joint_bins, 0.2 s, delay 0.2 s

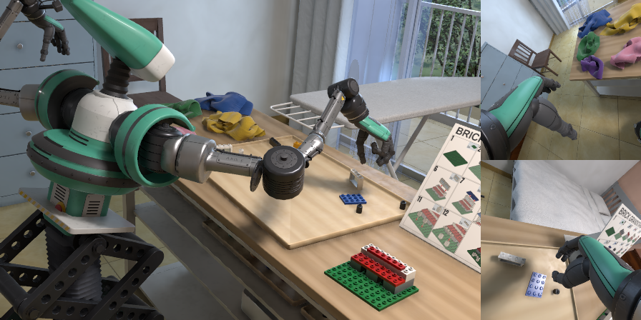R joints 97 65 -57 87 51 -94 56, 626 -464 129, 0 1 -100, 71 -71 -1, 29, tips 15 26 124, 24 70 126, 6 70 125, -10 40 66, -22 39 59. L joints 115 132 -32 123 111 -110 21, 196 471 289, -2 0 -100, -90 -43 2, 96, tips 15 12 123, 21 -106 124, 4 -106 125, -13 -107 122, -28 -104 102. Torso joints 113. Base. Camera -658 -1230 719, 66 65 -39, 72 -70 5

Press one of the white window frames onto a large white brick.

123 117 126 124 126 138 123 82 128 128 128 128 128 128 128 128 128 128 128 128 128 128 128 128 128 128 128 128 128 128 255 128 128 128 128 128 128 128 128 128 128 128 128 128 128 128 128 128 128 128
